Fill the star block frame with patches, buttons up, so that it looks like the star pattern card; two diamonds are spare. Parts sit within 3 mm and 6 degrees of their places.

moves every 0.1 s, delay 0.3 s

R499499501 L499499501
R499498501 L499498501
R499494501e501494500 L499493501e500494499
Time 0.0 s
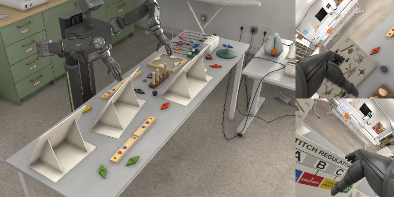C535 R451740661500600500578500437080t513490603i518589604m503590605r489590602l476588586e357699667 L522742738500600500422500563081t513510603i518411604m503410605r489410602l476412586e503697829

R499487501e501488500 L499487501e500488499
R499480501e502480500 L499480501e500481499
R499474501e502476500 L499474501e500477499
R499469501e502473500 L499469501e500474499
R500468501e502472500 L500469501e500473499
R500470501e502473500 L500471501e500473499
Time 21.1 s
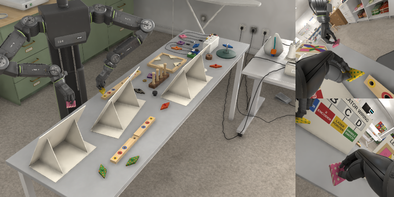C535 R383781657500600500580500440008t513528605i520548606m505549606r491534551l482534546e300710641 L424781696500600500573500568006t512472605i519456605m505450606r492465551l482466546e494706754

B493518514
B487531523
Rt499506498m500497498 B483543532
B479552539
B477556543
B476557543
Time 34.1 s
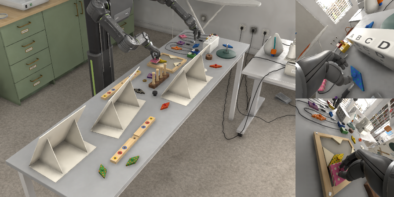C535 R510795820500600500600500509008t513528605i520548606m505549606r491534551l482534546e463731748 L598791899500600500433500426027t512480605i520441605m505441606r492467556l482468550e526707915

L499498499
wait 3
R499501499500502499500
R499503499500503499500
R499505499500504500500
R499506499
R499507499
R499507500
R499507500
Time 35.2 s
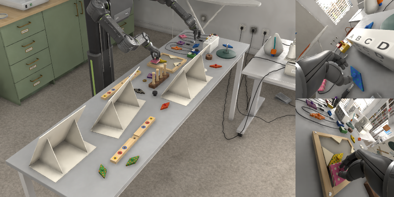C535 R511796819500600500600500506008t513528605i520548606m505549606r491534551l482534546e462732748 L598791899500600500433500426027t512480605i520441605m505441606r492467556l482468550e526707915

R499507500
R499507500
hold
hold
hold
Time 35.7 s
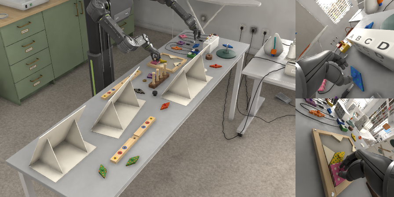C535 R511799819500600500600500505008t513528605i520548606m505549606r491534551l482534546e461733749 L598791899500600500433500426027t512480605i520441605m505441606r492467556l482468550e526707915

Rt500505498i499498499m500498499
Rt500502500i500499500m500499500
Rt500499500i500501500m500501500
Rt500499500i500501500m500501500
Rt500498500i500502500m500502500
Rt500498500i500503500m500503500
Rt500496500i500506500m500505500r500500501
Rt500498500m500503500r500500502l500500501
Rl500499502
Rr500500502l500499502
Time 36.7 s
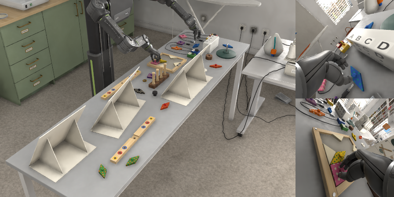C535 R511800819500600500600500505013t513525605i520550606m505552606r491534551l482534546e461734750 L598791899500600500433500426027t512480605i520441605m505441606r492467556l482468550e526707915

R499498499r500500502l501499502
R498488499
R498476497500501499500m500501500r500500502l500500501e506489492
R496466483500504499500t500496500i499504500m500505500l500500501
R493463466500507500500
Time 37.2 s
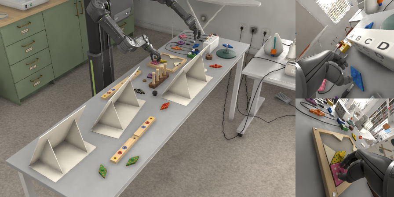C535 R511799819500600500600500505019t513523605i520555606m505555606r491534554l482533549e461734749 L598791899500600500433500426027t512480605i520441605m505441606r492467556l482468550e526707915

R490470449500509500500
R488480438500510500500e474481454
R487490432500511500500e468481454
R487496430499511500500e464481456
R487500432499511501500e463483462
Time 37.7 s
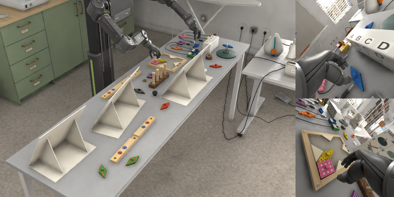C535 R509787808500600500600500498027t512520605i519559606m505559606r491534556l482533550e459728740 L598791899500600500433500426027t512480605i520441605m505441606r492467556l482468550e526707915

R488503437499510501500e464485468
R491509452500508500500e471491479
R493516468500506500500
R496514484
R498509493
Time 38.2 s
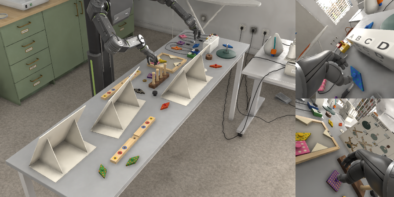C535 R504786780500600500598500483027t512519605i519559606m505560606r491534556l482533550e444721722 L598791899500600500433500426027t512480605i520441605m505441606r492467556l482468550e526707915

hold
hold
hold
R499512502 L498511500
R500524504 L499524501
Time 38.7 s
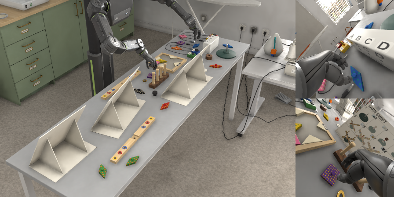C535 R503791774500600500598500479027t512519605i519559606m505560606r491534556l482533550e439721720 L598791899500600500433500426027t512480605i520441605m505441606r492467556l482468550e526707915

R500531505 L499531501
R500528503t500503500i500497500m500497500e503513510 L499528501t500498500i500502500m500502500
R499521501 L499519501t500495499m500503499r500500499l500500499
R499513500 L498512500t500498500m500502500r500499500l500499500
R498507500 Lt500497499m500502499r500500499
Lt500501500m501500500r500500501
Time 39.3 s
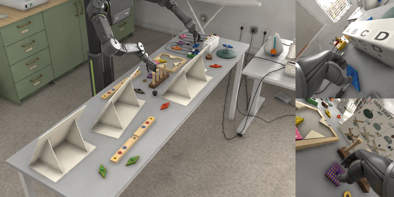C535 R503800776500600500598500479025t513521605i519558606m505558606r491534556l482533550e440726724 L598801899500600500433500426025t512480605i520442605m505442606r492467556l482468550e527713911

hold
Rt500504500i500496500m500496500 Lt500499500i500502500m500502500l500501500
Rt500507500i500494500m500494500 L499499500t500497500i500504500m500505500
Ri500493499m500494499 Li500504500r500500499
Rt500507499i500493499m500494499 Lt500497500i500505500m500505500
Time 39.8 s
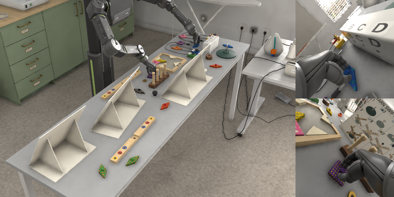C535 R503803776500600500598500479022t513522605i519556606m505557606r491534556l482533550e440727724 L598803899500600500433500426022t512477604i519443605m506444605r492466556l482467550e527714910

Rt500503500i500494500 Lt500497500i500505500m500505500
Rt500501499m500499500 Li500505500m500505500
Rt500507498i500499499m500498499r500500499 Lt500501500i500505500m499500500
Rr500500498l500500498 Lt500502500i500505500m500499500
Rt501509498i500499499m500496499r500500497l501500498 Li500505500
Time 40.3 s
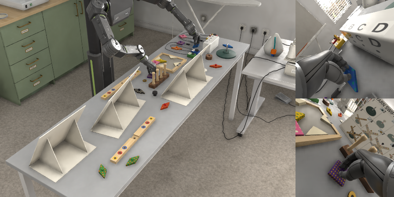C535 R503803776500600500598500479009t513528605i520548606m505550606r491534556l482533550e440727724 L598803899500600500433500426012t513474604i520449605m506450605r492466555l482468550e527715910

Lt500499500i500502500m500501500
Rt501507498i499497499r500500498l501501498 Lt500495499i500501499m500503499r500500499l500499499
Lr500500498l501500498
Lt500495499i500502499m500503499l501500498
Lr500500498l500500498
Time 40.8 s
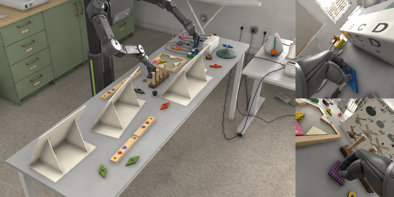C535 R503803776500600500598500479008t513529605i520548606m506551606r491534553l482533548e440727724 L598803899500600500433500426010t513476604i520455606m506450606r492466555l482468550e527715910

Rm499496498r500501499l500500499
Lr500499498l500499499
Ll500499499
hold
hold
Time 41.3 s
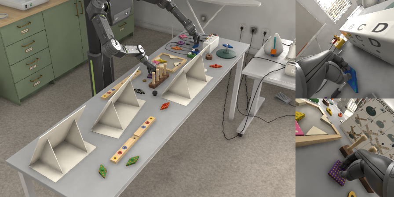C535 R503803776500600500598500479007t513529605i520548605m505550606r492534551l482534546e440727724 L598803899500600500433500426008t513474604i520456605m506451605r492466552l482467547e527715910

R499487499 L499487500499501500500
R497473498500499500500 L498475499499502500500
R488458493500497500500e492477481 L493465494500508500500
R476452487500496500500e481470473 L485463488500515500500
R464456481500495500500e469467470 L477467481500521500500
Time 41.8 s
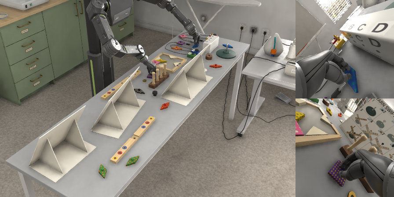C535 R503802776500600500598500479007t513529605i520548605m505550606r492535551l482534546e440727724 L598802899500600500433500426008t513474604i520456605m506451605r492466551l482466546e527714910

R457465477500495500500 L471474475500523500500
R459476478500495500500t499506498m500496498 L466482471500524500500
R466485481 L464489469499523500500
R478493488 L464493468499523501500
R489497494500499501500 L464496468499523501500
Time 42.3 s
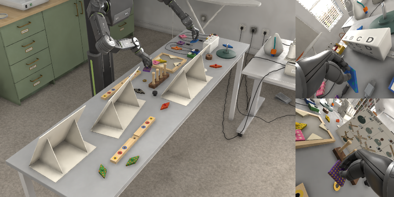C535 R494785770501600500599499484007t513529605i520548605m505550606r492535551l482534546e431716714 L593789894500600500419500442008t513474604i520456605m506451605r492466551l482466546e523704921

L464498468500524501500
L463499468500524501500
L463499468500524500500
L463499468499523500500
L463499468499523500500
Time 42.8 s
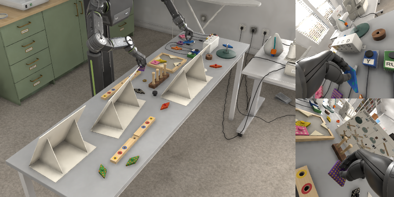C535 R485781765500600500599500487007t512529605i520548605m505550605r492535551l482534546e420711710 L578786881500600500404500472008t513474604i520456605m506451605r492466551l482466546e519699926

L463500468499523501500
L463500468500524501500
L464500468500524501500
L464499468500523500500
L463499468499523500500
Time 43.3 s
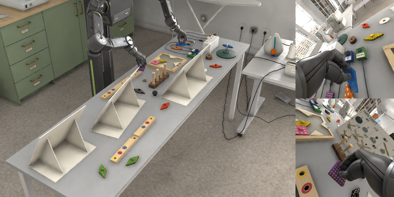C535 R485781765500600500599500487007t512529605i520548605m505550605r492535551l482534546e420711710 L563786868500600500400500505008t513474604i520456605m506451605r492466551l482466546e518698928

L463499468499523500500e503507495
L464499468499523500500e505507493
L464500469500523500500
L464500469500523501500t501496499i499500499m499504498
L464502469500523501500
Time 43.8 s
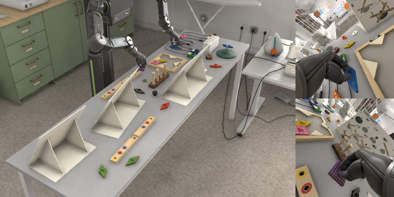C535 R485781765500600500599500487007t512529605i520548605m505550605r492535551l482534546e421711710 L548786855500600500408500538008t513474604i520456605m506451605r492466551l482466546e518701927

L464504469500523501500
L467509472500522500500
L472514476499520500500
L481520483499515500500
L489522491499510500500
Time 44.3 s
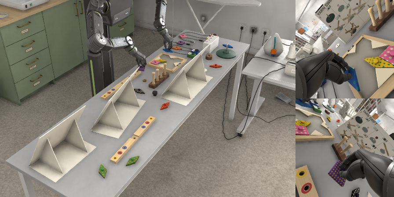C535 R485781765500600500599500487007t512529605i520548605m505550605r492535551l482534546e421711710 L534786841500600500425500567008t513474604i519455604m505452605r492466551l482466546e520705923

L495517497
L498509500500502500500
hold
Lt499496499i500501500m501502499
L499499500
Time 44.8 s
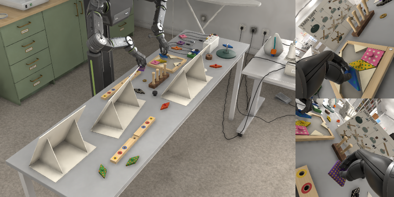C535 R485781765500600500599500487007t512529605i520548605m505550605r492535551l482534546e421711710 L526794834500600500441500581008t514474604i519455604m505452605r492466551l482466546e521712919

hold
L499499499500503500500
L499500498500508500500
L499502498500509500500
Rt501506498 L499504499500507500500
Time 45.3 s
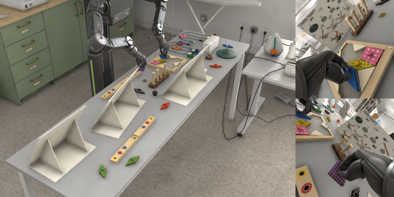C535 R485781765500600500599500487007t512529605i520548605m505550605r492535551l482534546e420711710 L526795835500600500441500581008t513474604i520455605m506451605r492466551l482466546e521713918

L499506500
L499507500
L499507500
L499507500
L499507501
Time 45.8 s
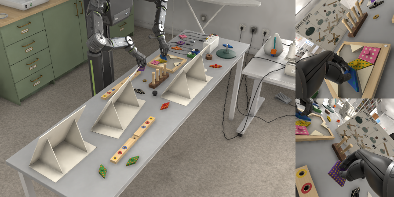C535 R485781765500600500599500487007t513529605i520548605m505550605r492535551l482534546e421711710 L526796834500600500449500586008t513474604i520455605m506451605r492466551l482466546e522713918

L499507501
L499505500
L499503500
hold
hold
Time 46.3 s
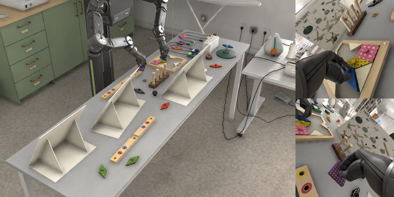C535 R485781765500600500599500487007t513529604i520548605m505550605r492535551l482534546e421711710 L526799834500600500449500586008t513474604i520455605m506451605r492466551l482466546e521714917

hold
hold
hold
L499500501
hold
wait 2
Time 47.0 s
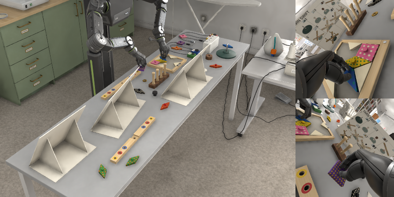C535 R485781765500600500599500487007t513529604i520548605m505550605r492535551l482534546e420711710 L526800834500600500449500586008t513474604i520455605m506451605r492466551l482466546e521715917

L500499501500498500500
L500499500500495500500
L499499500500494500500
hold
L499499500
hold
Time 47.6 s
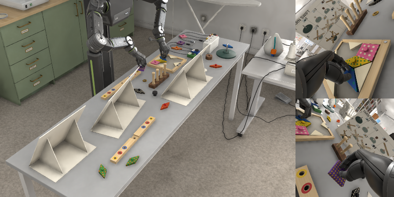C535 R485781765500600500599500487007t513529604i520548605m505550605r492535551l482534546e421711710 L526800834500600500447500585008t513474604i520455605m506451605r492466551l482466546e521715917

hold
Lt500498500m500502500
Lt499500500i500501500m500501500
Lt500501500i500499500m500499500
Lt500502500i500498500m500498500
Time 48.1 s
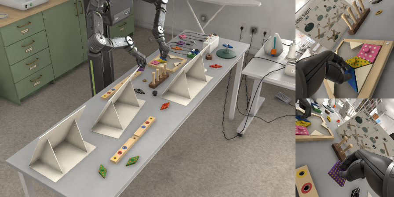C535 R485781765500600500599500487007t513529604i520548605m505550605r492535551l482534546e421711710 L526800834500600500444500583008t513474604i520455605m506451605r492466551l482466546e521715917

Lt500502500i500497500m500497500
Lt500503500i500497500m500497500
Lt500501500i500493500m500496500r500500502l500500501
Lt500499500l500501502
Lr500501502
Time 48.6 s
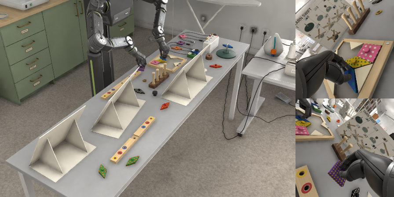C535 R485781765500600500599500487007t513529604i520548605m505550605r492535551l482534546e421711710 L526800834500600500444500583012t513476604i520453605m506449605r492466551l482466546e521715917

Rt499506499 Lr500500502l501501502
L499494500i500499501m499500500
L499482500r500500502l500500501e504489503
L498469498t500505500i500495500m500496500l500500501e505483505
L498457494500501500500e506479506
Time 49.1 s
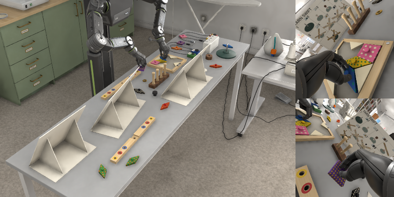C535 R485781765500600500599500487008t513529605i520548605m505550605r492535551l482534546e421711710 L526800834500600500444500583018t513476604i520446605m506445605r492466554l482467549e521715917

L497456489500502500500t500504500e506482503
L497462485
L496474486500502500500
hold
hold
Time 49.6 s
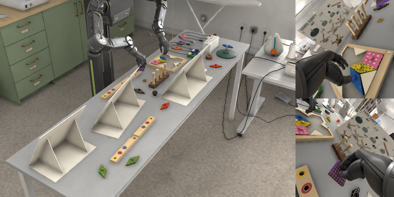C535 R485781765500600500599500487008t512529605i520547605m505550605r492535551l482534546e420711710 L526788832500600500445500583026t512480604i520441605m506442605r492466556l482467550e523709919

hold
L499499500
hold
hold
B500505500
B500514500
